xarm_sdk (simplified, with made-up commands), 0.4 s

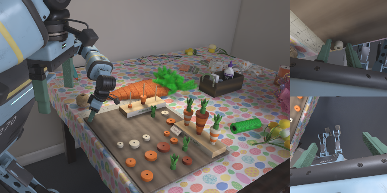R 378 -210 454, 0 0 -100, 0 -100 0, 110. L 248 356 31, -38 -1 -93, 2 -100 1, 35. Base. Camera 610 -663 704, -9 88 -46, 99 12 5
right.set_servo_cartesian([377.8, -209.7, 454.5, -179.9, 0.2, 0.1])
right.set_gripper_position(850)
left.set_servo_cartesian([247.8, 355.6, 30.8, 179.6, 22.1, 1.1])
left.set_gripper_position(274)
base.move(0.0, 0.0, 0.0)

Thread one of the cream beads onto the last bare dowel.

right.set_servo_cartesian([377.8, -209.6, 454.5, -179.9, 0.2, 0.1])
left.set_servo_cartesian([247.9, 356.0, 29.0, 179.6, 22.0, 1.1])
left.set_gripper_position(88)
